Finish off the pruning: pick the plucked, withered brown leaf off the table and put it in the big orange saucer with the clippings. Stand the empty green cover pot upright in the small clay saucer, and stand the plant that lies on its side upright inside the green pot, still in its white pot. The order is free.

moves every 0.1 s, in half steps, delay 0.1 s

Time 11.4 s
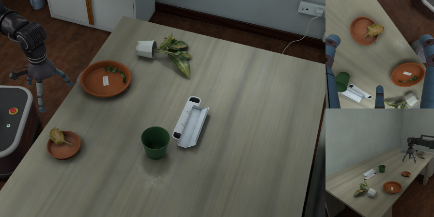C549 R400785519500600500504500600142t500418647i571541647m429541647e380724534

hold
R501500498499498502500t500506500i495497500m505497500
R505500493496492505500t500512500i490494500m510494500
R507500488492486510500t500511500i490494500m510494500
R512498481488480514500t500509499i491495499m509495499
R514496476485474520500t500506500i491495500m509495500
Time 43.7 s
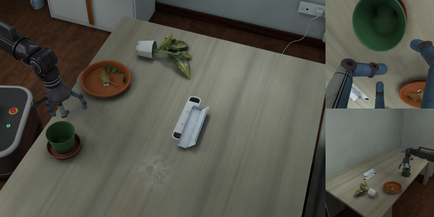C549 R414813514520597485488517598077t500506628i558533646m442534647e384754540

R586504622503462508500t500512490
R587504623503462508500t500511489
R588504621501462507500t500509485
R588502621501462507500t500505491
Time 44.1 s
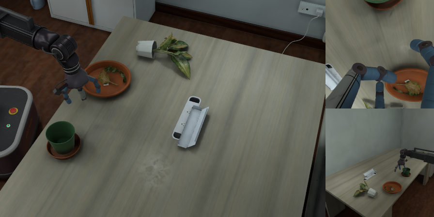C549 R429814536517598490465515592088t500523615i558533646m442534647e397754554

R588502621501462507500t500502494
R588502621501462507500t500500496
R587502623501462509500
R587502623501464509500t500500496
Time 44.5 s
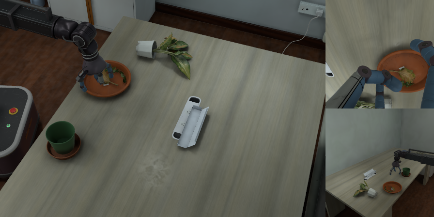C549 R443815555515599494447513583092t500528604i558533646m442534647e410754568

R587502623501464509500t500500496
R588502621501464507500
R588500621501464507500t500500499
R588500621501464507500t500500501
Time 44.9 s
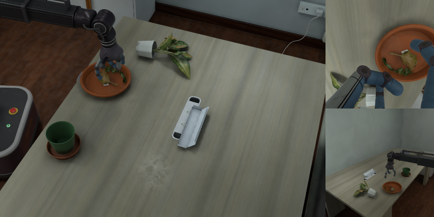C549 R456815574511599496431510571092t500528599i558533646m442534647e425754582

R587500623501464507500
R587502623501466507500
R587502623501466507500t500499497
R587502623501466507500
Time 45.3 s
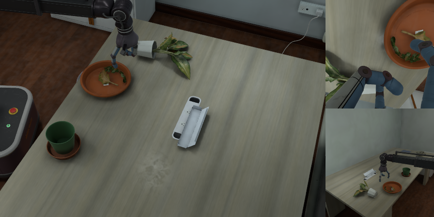C549 R470815593508600499418507557092t500528600i558533646m442534647e440754598

R587500623501466507500
R588500621501466507500
R587500619501468509500
R577500606500472506500
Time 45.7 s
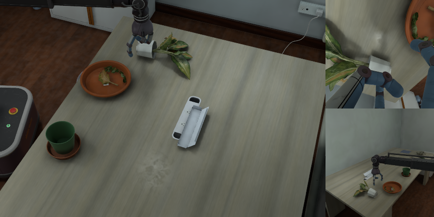C549 R483815612504600500409503541091t500527597i558533646m442534647e456754613

R563500589500478504500
R545500564500484504500t500500501
R531500545501488503500
R520500526t500501501
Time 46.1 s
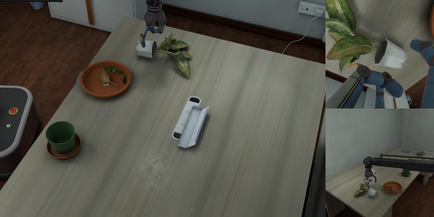C549 R493815627500600500404500528091t500527597i558533646m442534647e468754627

Rt500501502
hold
hold
Rt500499498
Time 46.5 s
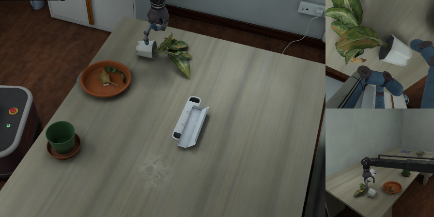C549 R496815630500600500403500525091t500528600i558533646m442534647e471754629

hold
Rt500499498
hold
R500504500
R500516500e499516502
R500536500e499534502
R500554500t500500501e499550502
R500570500e499560502
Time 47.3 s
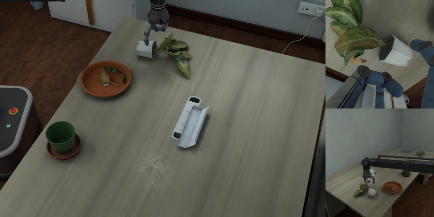C549 R496817630500600500403500525091t500527597i558533646m442534647e471756629

R500574500t500501501e500562500
R500576500t500501501e500562500
R500572500t500501502e500562500
R500562500t500500501e500562500
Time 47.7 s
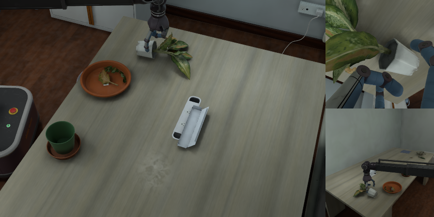C549 R496827630500600500403500525091t500527599i558533646m442534647e471765629

R500544500t500499498e500544500
hold
Rt500499498
Rt500497500
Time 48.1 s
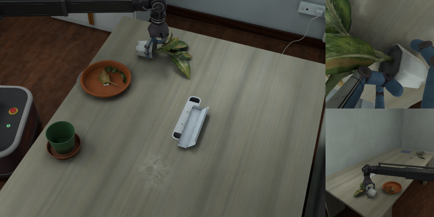C549 R496835630500600500403500525091t500527598i558533646m442534647e471773629

Rt500496502
Rt500495502
Rt500496501
Rt500499497
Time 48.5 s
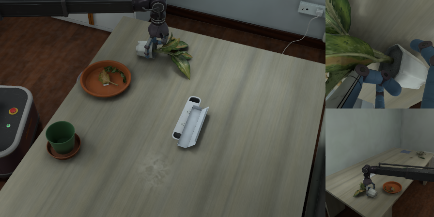C549 R496835630500600500403500525088t500523599i558533646m442534647e471773629

Rt500502492
Rt500505489i496497500m505497500
Rt500507490i485491502m515491502
Rt500508495i485491501m515491501
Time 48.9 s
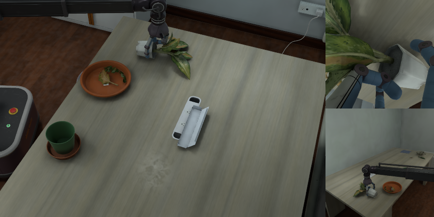C549 R496835630500600500403500525088t500524592i557533646m443533647e471773629

Rt500506503i485491500m515491500
Rt500499508i485492499m514492499
Rt500496508i484493498m516492498
Rt500496506i483495498m516494498
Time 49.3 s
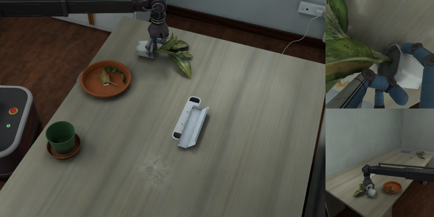C549 R496835630500600500403500525073t500531591i545524647m455524648e471773629

Rt500497503i484497498m516497498
hold
Rt500497501m515499499
Rt500496501
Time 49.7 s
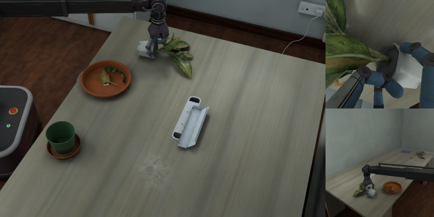C549 R496835630500600500403500525068t500526596i545522647m455521647e471773629

hold
hold
hold
hold
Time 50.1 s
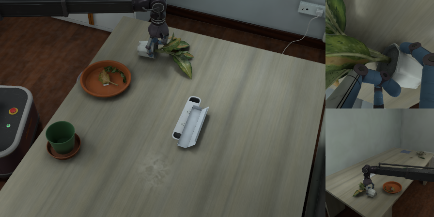C549 R496835630500600500403500525065t500523597i545522647m455521648e471773629

hold
R500492500e500492500
R500476500e500478500
R500456500e500460500
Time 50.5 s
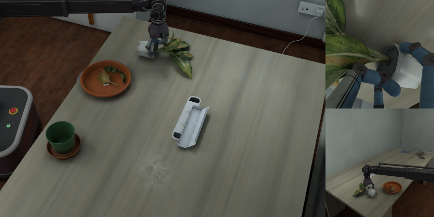C549 R496835630500600500403500525065t500522597i545522647m455522648e471773629

R498440499e500446500
R498432499e502440501
R500436500e502438501
R500450500e502452501
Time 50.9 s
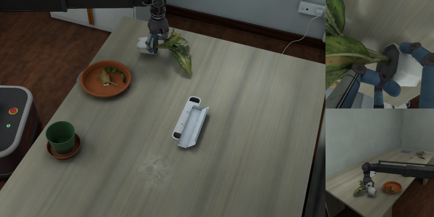C549 R496827630500600500403500525065t500523597i545522647m455522648e471766629

hold
hold
R500496500
hold
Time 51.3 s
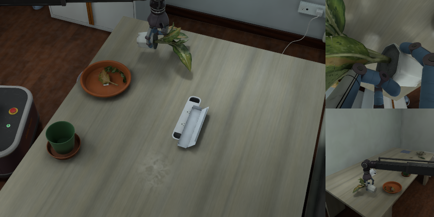C549 R496821630500600500403500525065t500522597i545522647m455522648e471760630

hold
R486498481498504495500
R469498461496508490500
R445496429493514480500
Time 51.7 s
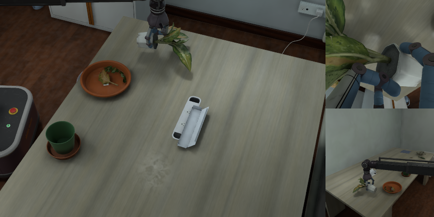C549 R495821629501600500403501526065t500523597i545522647m455522648e470760629

R429492405491518470500
R417488387487522464500
R410484383486524462500
R408480382483524463500
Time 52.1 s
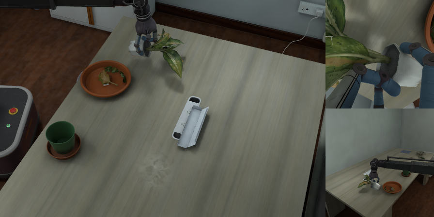C549 R485820615516598494408518535065t500522597i545522647m455522648e453760621

R409474384483524463500
R409470384480524464500
R409466384479524463500
R409462384478524465500
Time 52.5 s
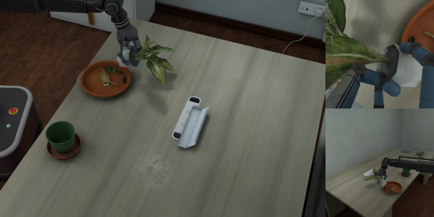C549 R472816596534592482419539544066t500523597i545522647m455522648e429759611

R411458387477524467500
R412454390477524467500
R413450390474524468500
R413448392474524468500
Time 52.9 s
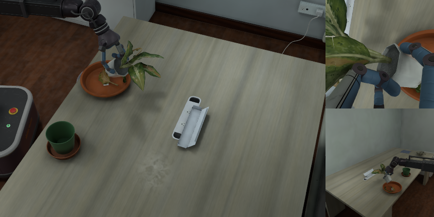C549 R459809578547581466434558547066t500522597i545522647m455523648e407759603

R415444393474522470500
R415442393472522469500
R416440396471522471500
R417436396470524472500
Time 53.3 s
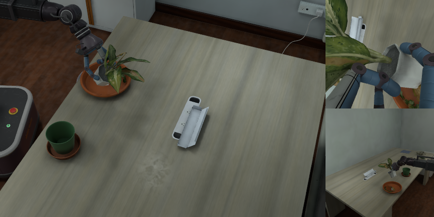C549 R446801560555567450451574545066t500522597i544522647m455523648e390759598

R419434399470522472500
R419430399470522474500
R419428399470522474500
R420426400469524476500
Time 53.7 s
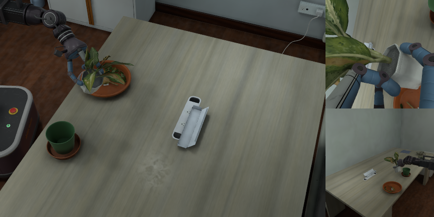C549 R433790544556550434468587537066t500522597i544522647m455523648e376760592

R420426400468524478500
R422424401468522478500
R422422401467522480500
R424422401467522480500
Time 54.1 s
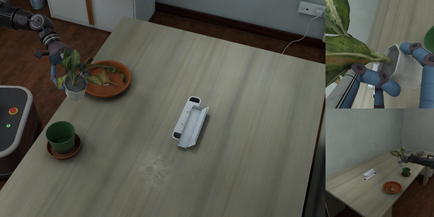C549 R421779527552531420483595525066t500522597i544523647m455524648e367760586

R425422404466522482500
R436430415470520483500
R447440430475516487500
R461456449480512492500
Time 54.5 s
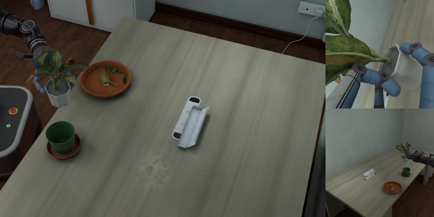C549 R410767512545512412494599510066t500522597i544523647m455524648e360760579

R472468464487508495500
R482480480493506497500
hold
R497494497498502499500
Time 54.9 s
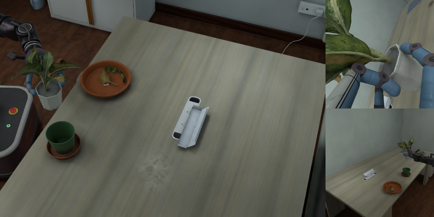C549 R406762507541504409498600503066t500522597i544523647m455524648e358760575

hold
hold
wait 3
R500502500
R500512500e500512500
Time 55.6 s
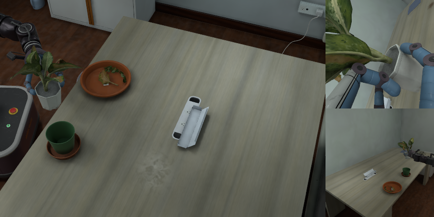C549 R405762506541503409498600503066t500522597i544523647m455524648e358760575

R500526500e500528500
R500544500e500542500
R500560500e500554500
R500570500e500560500
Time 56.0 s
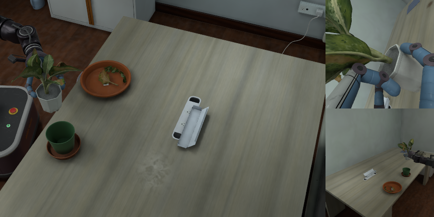C549 R405766506541503409498600503066t500522597i544523647m455524648e358763575

R500572500e500562500
R500572500e500562500
R500568500e498562499
R500568500e498562499
